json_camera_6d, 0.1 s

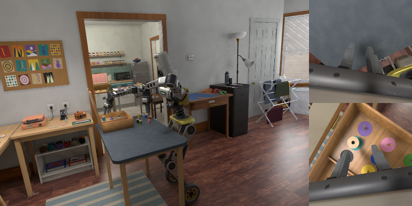R -513 104 1987, -33 88 34, 33 -22 92, 48. L -54 71 1596, 7 97 22, 36 -23 91, 26. Base. Camera 1416, -7 -97 -21
{"right": {"position": [-0.513, 0.104, 1.987], "rotation": [-0.882, -0.418, 0.219, 0.333, -0.224, 0.916], "gripper": 0.048}, "left": {"position": [-0.054, 0.071, 1.596], "rotation": [-0.931, -0.014, 0.365, 0.358, -0.227, 0.906], "gripper": 0.026}, "base": [0.000, 0.000, 0.000]}

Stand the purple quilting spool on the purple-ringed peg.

{"right": {"position": [-0.478, 0.091, 1.991], "rotation": [-0.897, -0.401, 0.184, 0.292, -0.227, 0.929], "gripper": 0.048}, "left": {"position": [-0.054, 0.071, 1.596], "rotation": [-0.931, -0.014, 0.365, 0.358, -0.226, 0.906], "gripper": 0.026}, "base": [0.000, 0.000, 0.000]}
